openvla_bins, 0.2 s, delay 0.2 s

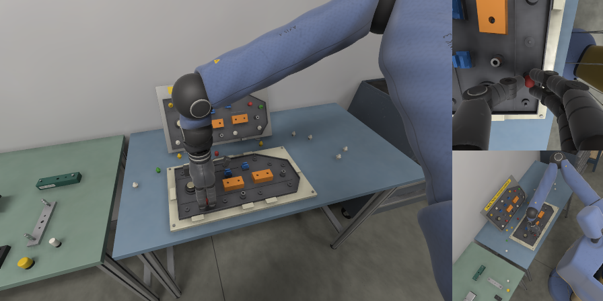R -67 155 637, 1 77 64, 25 61 -75, 6, tips 0 -16 176, 15 12 178, -15 13 178. Head -2 43. Camera 595, 0 -73 -68

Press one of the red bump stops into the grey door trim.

128 128 130 128 128 128 0 128 128 128 128 128 128 128 128 128 128 128
